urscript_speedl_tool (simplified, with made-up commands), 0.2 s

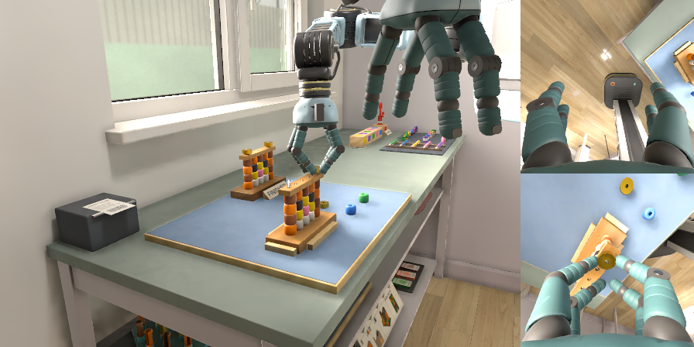R 102 193 753, 1 100 -9, 100 0 4, 20, tips 18 -19 131, 19 18 131, -19 10 128, -19 -10 129. L 154 48 386, 0 100 0, -23 0 97, 112, tips 19 66 131, 19 -66 131, -19 -66 131, -19 66 131. Base. Camera 337, -1 26 97, 100 4 0

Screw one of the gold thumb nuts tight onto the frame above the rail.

right: speedl(in_tool([0.006, -0.034, 0.000, 0.18, -0.02, 2.02]), a=5)
right: rq_move(242)
right: set_thumb([0.000, 0.000, 0.000])
right: set_index([0.000, 0.000, 0.000])
right: set_middle([0.000, 0.000, 0.000])
right: set_ring([0.000, 0.000, 0.000])
left: speedl(in_tool([0.000, 0.000, 0.000, 0.00, 0.00, 0.00]), a=5)
left: rq_move(0)
left: set_thumb([0.000, 0.000, 0.000])
left: set_index([0.000, 0.000, 0.000])
left: set_middle([0.000, 0.000, 0.000])
left: set_ring([0.000, 0.000, 0.000])
set_base([0.000, 0.000, 0.00])
